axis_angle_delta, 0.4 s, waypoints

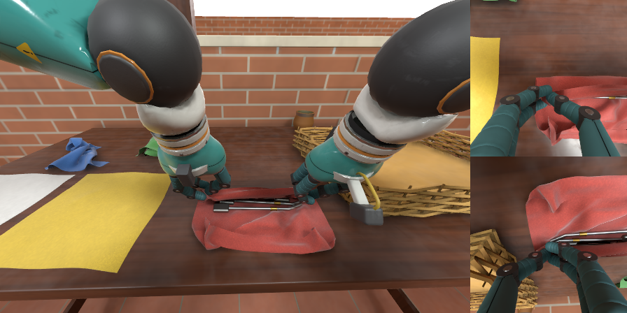R 430 -147 51, 43 -2 -90, 4 100 0, 0, tips 0 -5 143, 12 3 144, -12 6 145. L 436 56 56, 42 -2 -91, -3 -100 1, 0, tips 0 5 143, 12 -3 144, -12 -8 146. Base. Head 0 29. Camera 199 0 260, 88 0 -48, 0 -100 0

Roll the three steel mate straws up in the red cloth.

right position: -0.5 0.1 -0.4; rotation: 0.12 0.99 0.00 0.1; gripper: 0.0; thumb: 0.0 0.8 -0.4; index: 0.0 -0.2 -0.2; middle: 0.0 -0.6 -0.2
left position: -0.5 0.1 -0.6; rotation: 0.03 0.54 -0.84 0.3; thumb: 0.0 -0.7 -0.4; index: 0.0 0.5 -0.2; middle: 0.0 0.8 -0.3
base: 0.0 0.0 0.0
